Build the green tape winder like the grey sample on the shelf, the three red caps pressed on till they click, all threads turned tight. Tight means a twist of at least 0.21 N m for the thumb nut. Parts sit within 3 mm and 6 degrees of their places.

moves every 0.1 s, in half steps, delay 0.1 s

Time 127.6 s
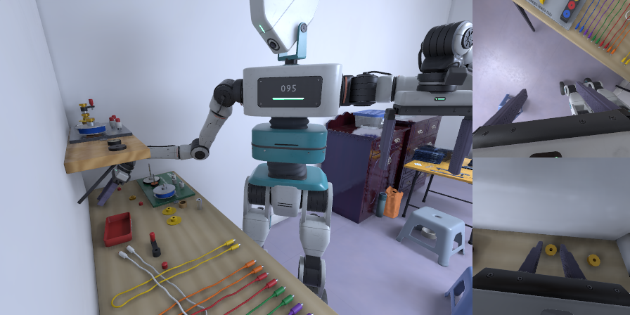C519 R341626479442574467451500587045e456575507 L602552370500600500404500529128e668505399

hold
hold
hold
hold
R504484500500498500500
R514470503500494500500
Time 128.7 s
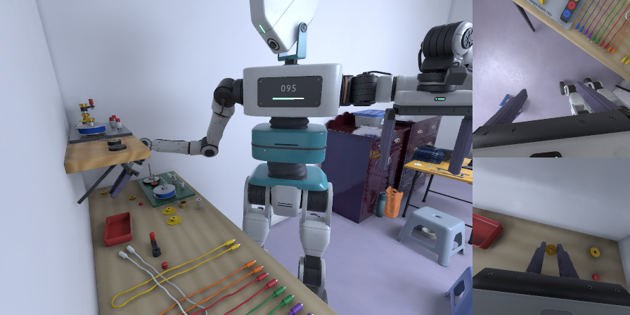C519 R362618482451574455432499573029e470575520 L602552370500600500404500529128e668505399

R609478516498464499500
R609474516500464500500
R610470514500464500500
R609466516498466499500
R606466517499466497500
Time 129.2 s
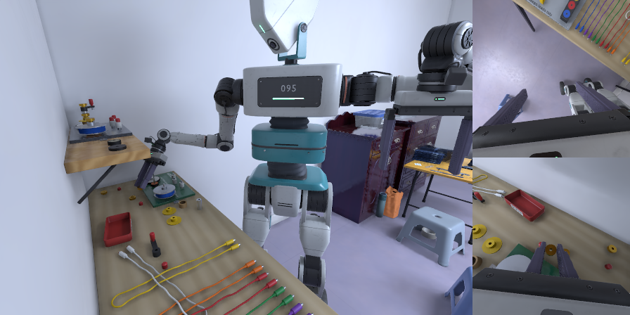C519 R392610487467574442412499548029e488571531 L602552370500600500404500529128e668505399

R598468515498468499500
R586474513498472499500
R559492508498478499500
R534506504500486500500
R516508504
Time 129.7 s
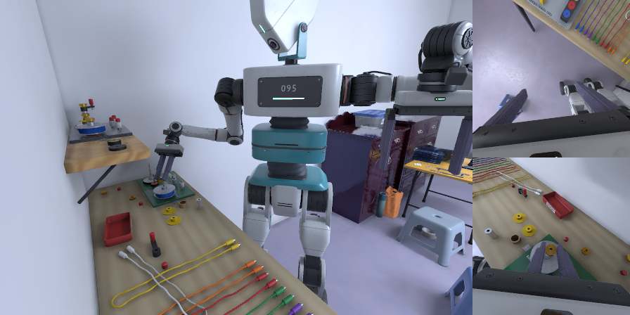C519 R411606490481574436404500528029e498566535 L602552370500600500404500529128e668505399

hold
R500500500
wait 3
R498504499
R499510497
R501512498
